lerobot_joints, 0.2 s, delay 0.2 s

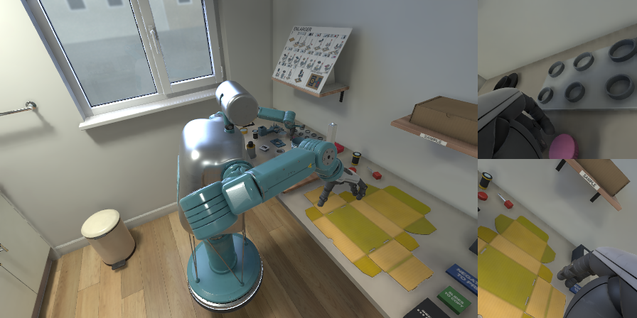R joints 59 132 -19 131 119 -56 23, 382 -385 1042, 0 0 -100, 100 0 0, 96, tips 15 -12 123, 21 106 124, 4 106 125. L joints 92 55 -86 87 45 -84 97, 624 436 764, 0 0 -100, -50 -87 0, 25, tips 16 -19 107, 16 -75 107, 7 -43 75. Torso joints 155. Base. Camera 20 -790 1541, 15 81 -57, 97 -24 -9
{"right_j1.pos": 58.6, "right_j2.pos": 132.1, "right_j3.pos": -19.2, "right_j4.pos": 131.4, "right_j5.pos": 118.7, "right_j6.pos": -56.3, "right_j7.pos": 23.1, "right_grip.pos": 100, "right_thumb_x.pos": 15.0, "right_thumb_y.pos": -12.0, "right_thumb_z.pos": 123.1, "right_index_x.pos": 21.2, "right_index_y.pos": 105.6, "right_index_z.pos": 124.2, "right_middle_x.pos": 4.1, "right_middle_y.pos": 106.3, "right_middle_z.pos": 125.3, "left_j1.pos": 91.6, "left_j2.pos": 55.4, "left_j3.pos": -86.2, "left_j4.pos": 86.7, "left_j5.pos": 44.8, "left_j6.pos": -83.9, "left_j7.pos": 96.6, "left_grip.pos": 26, "left_thumb_x.pos": 16.0, "left_thumb_y.pos": -18.8, "left_thumb_z.pos": 106.6, "left_index_x.pos": 16.4, "left_index_y.pos": -74.8, "left_index_z.pos": 107.3, "left_middle_x.pos": 6.6, "left_middle_y.pos": -43.4, "left_middle_z.pos": 74.5, "t1.pos": 155.1, "forward.pos": 0.0, "left.pos": 0.0, "turn_left.pos": 0.0}

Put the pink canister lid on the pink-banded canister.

{"right_j1.pos": 58.5, "right_j2.pos": 132.0, "right_j3.pos": -19.1, "right_j4.pos": 131.4, "right_j5.pos": 118.7, "right_j6.pos": -56.3, "right_j7.pos": 23.2, "right_grip.pos": 100, "right_thumb_x.pos": 15.0, "right_thumb_y.pos": -12.0, "right_thumb_z.pos": 123.1, "right_index_x.pos": 21.2, "right_index_y.pos": 105.6, "right_index_z.pos": 124.3, "right_middle_x.pos": 4.0, "right_middle_y.pos": 106.3, "right_middle_z.pos": 125.3, "left_j1.pos": 90.6, "left_j2.pos": 55.0, "left_j3.pos": -86.4, "left_j4.pos": 86.0, "left_j5.pos": 44.2, "left_j6.pos": -82.9, "left_j7.pos": 97.1, "left_grip.pos": 21, "left_thumb_x.pos": 16.7, "left_thumb_y.pos": -19.6, "left_thumb_z.pos": 106.6, "left_index_x.pos": 16.8, "left_index_y.pos": -69.5, "left_index_z.pos": 107.5, "left_middle_x.pos": 6.6, "left_middle_y.pos": -43.4, "left_middle_z.pos": 74.6, "t1.pos": 155.1, "forward.pos": 0.1, "left.pos": 0.0, "turn_left.pos": 0.0}
